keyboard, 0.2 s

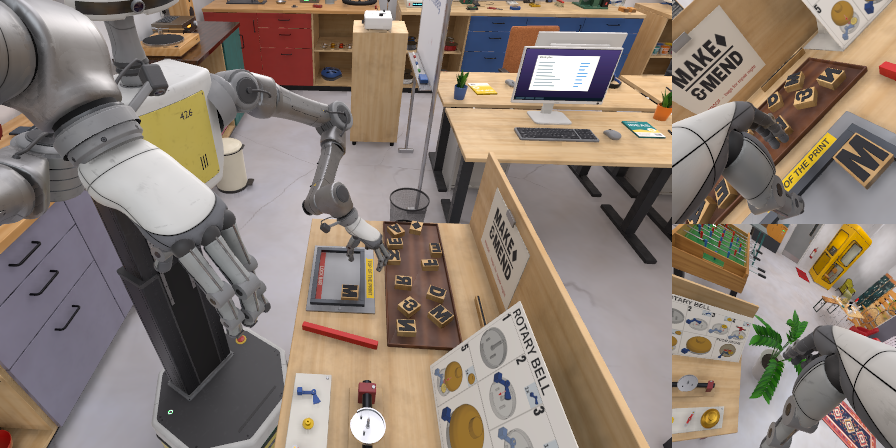R -127 292 275, 0 100 0, 84 0 -54, 104, tips 9 -10 133, 25 112 135, 7 113 135, -11 113 131. L 91 841 868, 0 100 0, -95 0 31, 73, tips 11 -6 134, 26 -95 135, 7 -95 135, -11 -44 71. Base. Camera 1776, 0 62 78, 100 0 0

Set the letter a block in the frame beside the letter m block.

L> d22 w41 e8
